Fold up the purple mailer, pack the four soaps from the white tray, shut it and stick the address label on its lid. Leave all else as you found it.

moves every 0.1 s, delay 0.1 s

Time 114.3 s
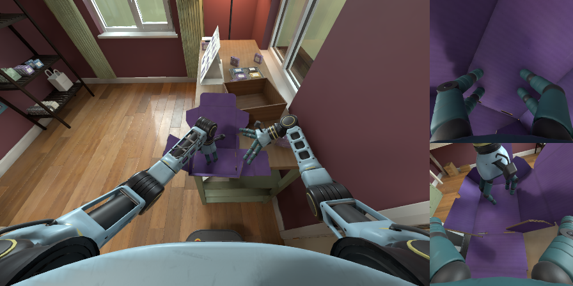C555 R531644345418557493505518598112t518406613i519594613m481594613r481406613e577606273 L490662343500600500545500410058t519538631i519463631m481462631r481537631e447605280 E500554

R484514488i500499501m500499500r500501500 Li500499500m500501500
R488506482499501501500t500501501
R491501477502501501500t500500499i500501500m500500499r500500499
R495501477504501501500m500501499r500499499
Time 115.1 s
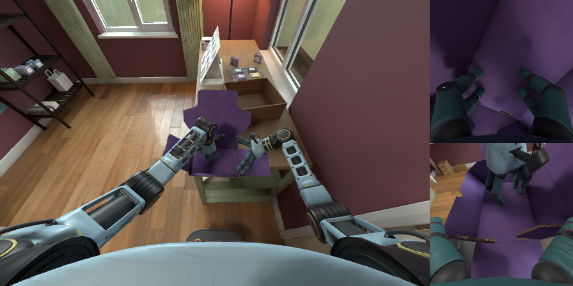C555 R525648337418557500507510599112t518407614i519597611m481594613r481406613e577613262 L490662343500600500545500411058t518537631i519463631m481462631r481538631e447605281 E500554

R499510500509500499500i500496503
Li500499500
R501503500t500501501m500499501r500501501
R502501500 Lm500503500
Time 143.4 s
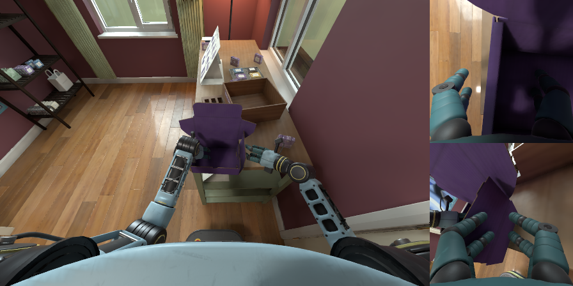C555 R538637336443545569578555529023t519475629i519514627m481513626r481486626e587613224 L476661344502593537600496504107t519562631i519438631m481438631r481563631e451618252 E500554

R480504507485517513500r500472506
R480509507486516512500t500492502i500520506m500520506r500473507
R480512508488514507500t500496500i500511502m500510502r500477503
R481514508490512500500i500504500m500504500r500481501 Lr500491503
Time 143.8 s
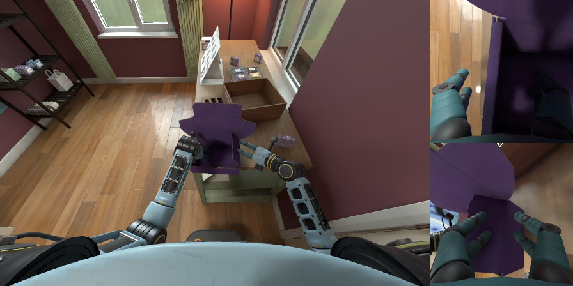C555 R532638338449549571573569505043t519469631i519529631m481529631r481472630e574618224 L476661344502593537600497504107t519562631i519438631m481438631r481562631e451618252 E500554

R483512508492508490500r500485500
R486510507495504482500t500502500i500499500m500499500r500498500
R489508507497502476500i500498500r500510500
R492508507497501474500t500506499i500490499m500490499r500511500
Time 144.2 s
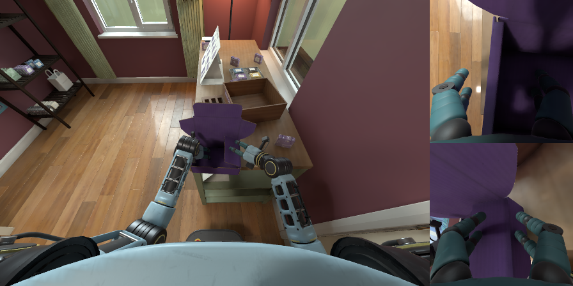C555 R528641341461559571579561493047t519469631i519531631m481532631r481458631e564620227 L476661344502593537600496504107t519562631i519438631m481438631r481563631e451618252 E500554

R493508506497500474500t500515496i500476493m500476493r500526496
R494508506498500475500t500517495i500474491m500473491r500527494
R495509506498500479500t500518494i500473488m500468487r500532490
R495511506499500483500t500506498i500490496m500478492r500516495 Lr500490503
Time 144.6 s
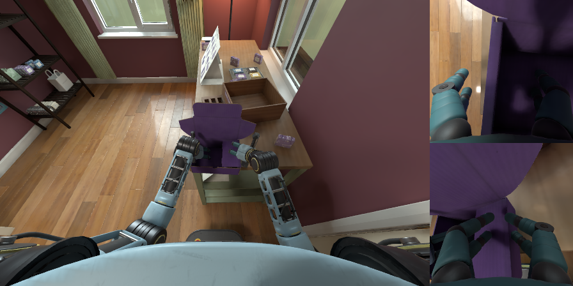C555 R526644343480570569593536491009t519484627i519509625m481522629r481478629e557621232 L476661344502593537600497504107t519562631i519438631m481438631r481562631e450618252 E500554

R497514506499500488500t500505498i500492496m500474489r500516494
R498517505499500491500t500502500i500498500m500477491r500511496 L498507498500501504500r500492503
R500519505499500492500t500499501i500502502m500484495r500507498
R500520505499500492500t500493504i500513507m500497502r500499502e501501505 Lr500493503
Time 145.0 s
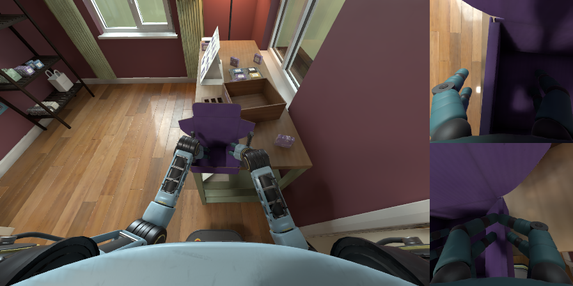C555 R527647344490573568597522491000t519489626i519502622m481514626r481485626e554621236 L476661345502593538600497504107t519562631i519438631m481438631r481561632e450618253 E500554

R498520505499500489500t500490505i500519509m500507506r500493505 Lr500493502
R497521507498500486500t500491504i500522510m500509506r500492505
R496522507497499485500i500527512m500509504r500494504
R496522507496499488500t500503501i500517512m500498502r500497502
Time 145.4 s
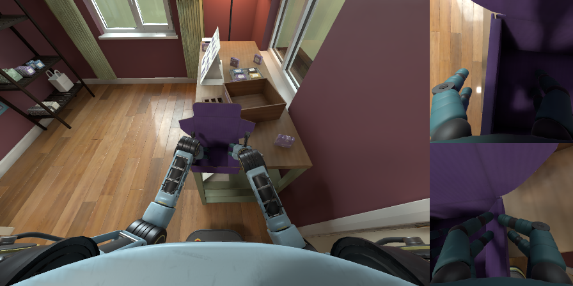C555 R528648346498572569599512490006t519480630i519502621m481518630r481479630e554621238 L476661345501592538600497504107t519562631i519438631m481438631r481562632e451618253 E500554

R498522507495499492500i500513511m500495500r500499500
R500523507t500505500i500512510m500493499r500501499 Lr500492502
R501523507t500506500i500511510m500493499
R501522507t500506500m500494500r500501500
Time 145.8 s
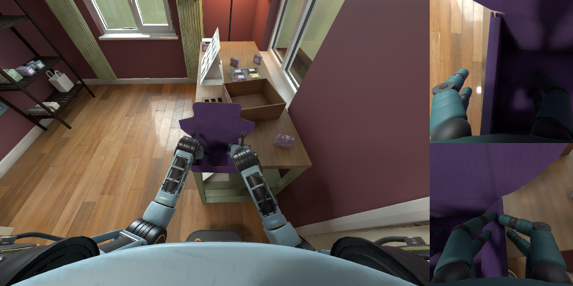C555 R528648347506572570599501490004t519483631i519503621m481516631r481474631e552621241 L476661346501592538600497504107t519562631i519438631m481438631r481562631e451618255 E500554

R501522507t500506500m500495500r500501500
R501522506t500506500i500517511m500495500r500501500
Rt500501500m500499500
Rt500510495i500505507m500485493r500517495
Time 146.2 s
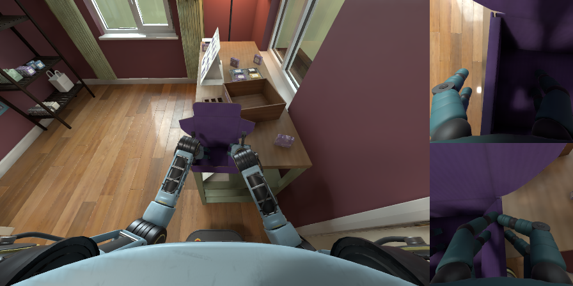C555 R528648347506572569600501490000t519489632i519502620m481512632r481473631e553621241 L476661346501592538600497504107t519562631i519438631m481438631r481562631e451618255 E500554

Rt500519489i500493501m500472483r500531487 L500507503
Rt500525484i500484495m500464474r500540479
R500521506t499523486i500485496r500535481
Ri500489498m500465476r500530484
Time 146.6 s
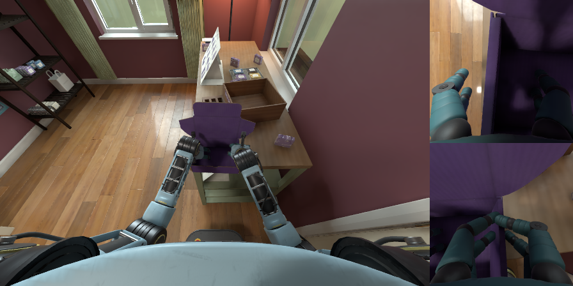C555 R528648347506572569600501491000t520491629i519498618m481511630r481483629e553621240 L476661345501593538600497503107t519562631i519438631m481438631r481562631e451618254 E500554

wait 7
Lr500491502
hold
hold
R501503504499500500500
hold
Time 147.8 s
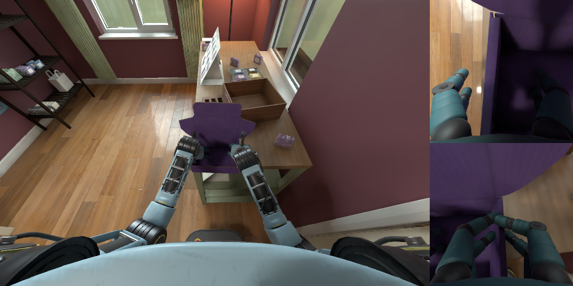C555 R528648347506573569600501491000t519491630i519497618m481510630r481483629e553621240 L476661345501593538600497503107t519562631i519438631m481438631r481562631e451618254 E500554

hold
Lr500491503
Ri500490496r500530483
R500504502
R500501501500500500500
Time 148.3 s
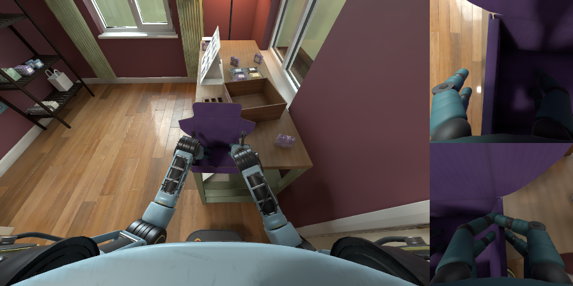C555 R528648346506572569600500491000t519491630i519497620m481511630r481483629e553621238 L476661344502593537600497503107t519562631i519438631m481438631r481562630e451618252 E500554

Lr500491504
Rt500522487
Ri500491495
R500500501500500500500
Lr500490503
Rt499521488i500491495
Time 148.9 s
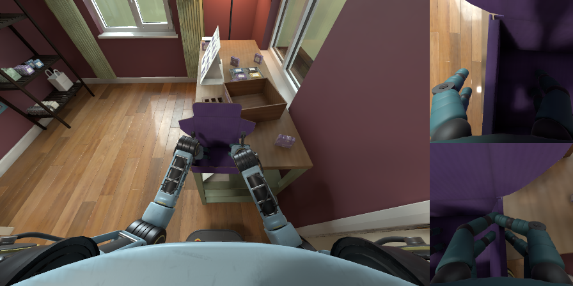C555 R528648345506572569600499492000t519491630i519498620m481511630r481484629e553621238 L476661344502593537600497502107t519562631i519438631m481438631r481563632e451618252 E500554

hold
Rt500514492i500495496m500474485r500522489
Rt500502499i500501498m500492497r500507498 Lr500490502
Rt500496501i500504499m500501500r500499500
Rt500493501i500506500m500503500r500497500
Rt500491502i500508503m500506500r500495500
Rt500489501i500514507m500510499r500491500
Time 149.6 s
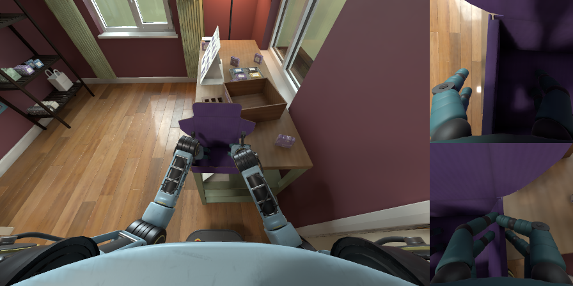C555 R528648345506572569600499492000t519489630i519500618m481513631r481481630e553621238 L476661344502593537600497502107t519562631i519438631m481438631r481562631e451618252 E500554

Ri500516509m500510500r500490501
Rt500495500i500516509m500506500r500490501
R501504501499500500500i500511506r500493501
R500512505497499500500r500495501
